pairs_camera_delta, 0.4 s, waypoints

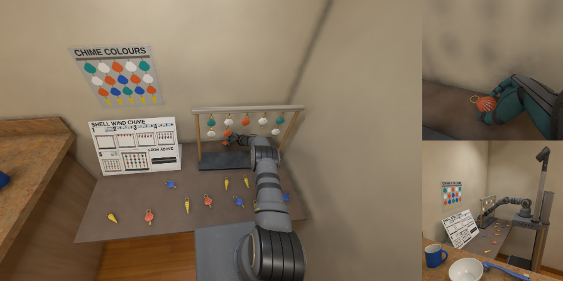R 96 10 1038, -62 48 62, 6 -75 66, 23, tips 13 13 105, 13 61 106, 5 36 58. Base. Head -7 49. Camera 820, 0 -66 -75

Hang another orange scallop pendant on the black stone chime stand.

position x=+48 y=+4 z=-93 rotation rx=+0.7 ry=+5.1 rz=+26.1 grip=-14 thumb thumb_x=+0 thumb_y=+5 thumb_z=+0 index index_x=+0 index_y=-4 index_z=-1 middle middle_x=+0 middle_y=+0 middle_z=+0 | base forward=+0 left=+0 turn_left=+0.0
